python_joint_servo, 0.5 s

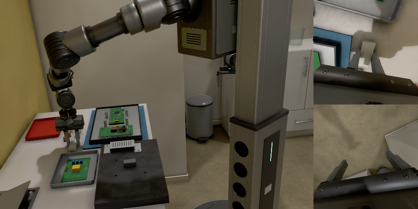R joints 11 10 27 86 20 -101 0, 425 -503 24, 0 0 -100, 74 68 0, 110. L joints 61 57 -101 75 -52 -6 74, 445 512 16, 0 0 -100, 56 83 0, 30. Torso joints 831. Base. Camera -717 955 645, 73 -57 -37, -63 -77 -6
right.servo_j([0.187, 0.169, 0.465, 1.506, 0.347, -1.761, -0.002])
right.gripper.move(0.110)
left.servo_j([1.065, 0.991, -1.771, 1.309, -0.901, -0.111, 1.285])
left.gripper.move(0.030)
torso.move(0.831)
base.move(0.000, 0.000, 0.000)

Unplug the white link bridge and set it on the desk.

right.servo_j([0.187, 0.169, 0.462, 1.507, 0.347, -1.762, 0.000])
left.servo_j([1.056, 0.987, -1.767, 1.295, -0.890, -0.102, 1.283])
left.gripper.move(0.000)
